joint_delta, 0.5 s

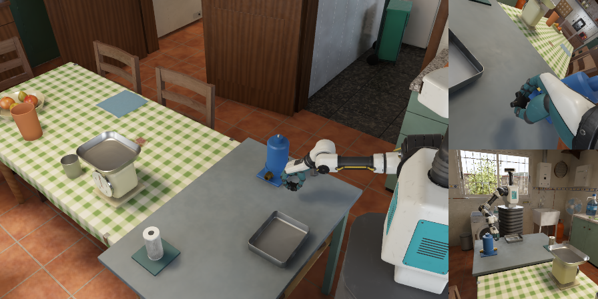R joints -16 48 99 41 -43 9, 387 -463 79, 0 0 -100, 100 1 0, 27, tips 16 26 124, 23 67 125, 7 68 125, -11 43 56, -22 42 50. Torso joints 452. Base. Camera 185 755 1258, 29 -72 -63, -94 -35 -3

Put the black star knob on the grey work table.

R541406407480526404485t502528491i499486496m499486495r500500500l501499501 B500500500
